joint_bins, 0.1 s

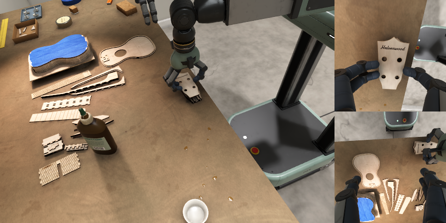R joints 0 106 186 0 -106 -90, 633 -174 226, 0 0 -100, 0 100 0, 126, tips 0 -75 146, 12 74 147, -12 74 147. L joints -17 87 132 0 -87 19, 579 11 31, 0 0 -100, -100 -4 0, 45, tips 0 33 131, 12 -29 131, -12 -28 131. Torso joints 676. Camera 777 514 561, -15 -62 -77, -93 35 -11

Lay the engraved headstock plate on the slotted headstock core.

128 128 128 128 128 128 255 128 128 128 128 128 128 128 128 128 128 126 127 128 130 128 61 128 128 128 128 128 128 128 128 128 128
